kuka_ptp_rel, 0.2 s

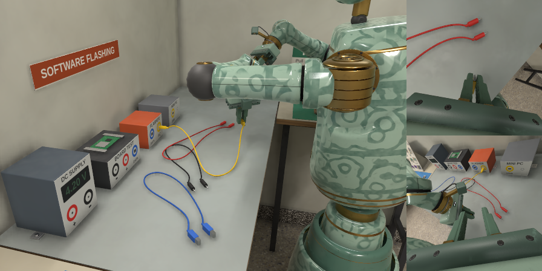R joints 56 65 -32 135 -112 75 -3, 438 -163 223, 37 67 -65, 74 -63 -23, 33. L joints 96 11 -96 105 -129 83 25, 425 -72 73, 12 -27 -96, -75 -66 9, 8. Torso joints 269. Base. Camera 45 963 511, 42 -81 -42, -89 -46 0

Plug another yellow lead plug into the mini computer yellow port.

R: PTP_REL {A1 -0.62, A2 -1.23, A3 -0.15, A4 0.85, A5 -3.28, A6 0.17, A7 8.73}
L: PTP_REL {A1 -1.36, A2 2.04, A3 3.19, A4 0.83, A5 -0.61, A6 -1.00, A7 5.31}
L: GRIP(0.0)
